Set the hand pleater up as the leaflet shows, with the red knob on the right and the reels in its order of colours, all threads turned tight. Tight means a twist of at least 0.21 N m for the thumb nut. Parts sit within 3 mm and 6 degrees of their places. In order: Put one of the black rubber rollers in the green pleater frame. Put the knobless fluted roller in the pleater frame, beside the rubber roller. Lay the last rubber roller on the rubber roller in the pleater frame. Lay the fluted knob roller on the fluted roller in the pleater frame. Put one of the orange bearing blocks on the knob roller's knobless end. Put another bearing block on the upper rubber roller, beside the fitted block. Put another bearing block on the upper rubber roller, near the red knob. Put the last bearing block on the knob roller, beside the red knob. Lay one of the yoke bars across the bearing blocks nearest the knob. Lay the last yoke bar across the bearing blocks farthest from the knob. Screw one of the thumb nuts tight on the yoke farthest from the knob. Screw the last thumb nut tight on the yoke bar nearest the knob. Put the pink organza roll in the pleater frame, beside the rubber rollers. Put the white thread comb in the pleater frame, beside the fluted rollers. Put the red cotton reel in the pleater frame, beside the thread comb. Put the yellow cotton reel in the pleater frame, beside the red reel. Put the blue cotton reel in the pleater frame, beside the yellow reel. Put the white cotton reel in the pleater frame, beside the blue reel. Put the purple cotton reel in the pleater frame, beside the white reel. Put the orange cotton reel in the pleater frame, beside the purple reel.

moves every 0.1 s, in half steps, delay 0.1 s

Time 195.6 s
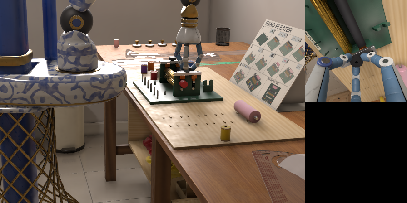C517 R535601699500600500567500426021t500482645i517510646m484509646e475484692

R503496501500616500500
R503498501500614500500
R503498501500614500500
R502496499500614500500
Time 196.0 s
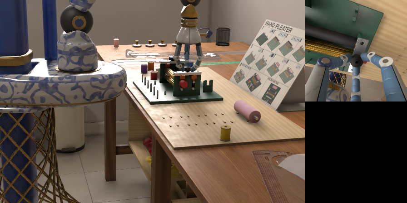C517 R535601699500600500481500402021t500482645i517510646m484509646e474484697

R502496499500616500500i481489489m519492490
R502498499499616498500
R502496499499616498500
R499496498500616500500
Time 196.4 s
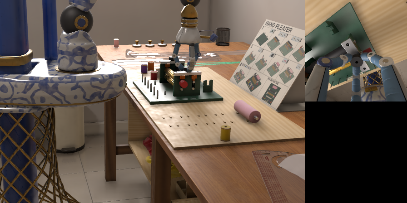C517 R535601699501600500421501439021t500482645i518509646m484510646e474484700

R499498498500606500500
R499496498500568500500
R499496498500528500500
hold
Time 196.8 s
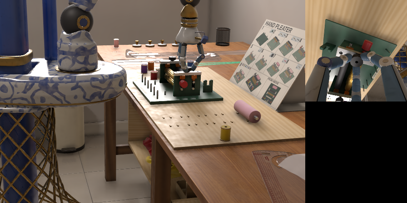C517 R535601699501600500400501497021t500482645i518509646m485510646e473485705

hold
R499496498500496500500t500511495i485492492m514494493e498500507
Rt500504499i495497498m505498498e499502511
R499496498500496500500t500499500i501500500m499500500
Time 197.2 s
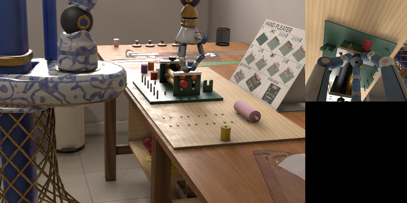C517 R535601699501600500400501496022t500481646i518509646m484510646e473485706

R499498498500488500500t500499500i501500500m499501500
R499498498500452500500t500498500i501501500m499501500
R498498501500410500500t500498499i502501499m499501499
R500498500500388500500m500501499
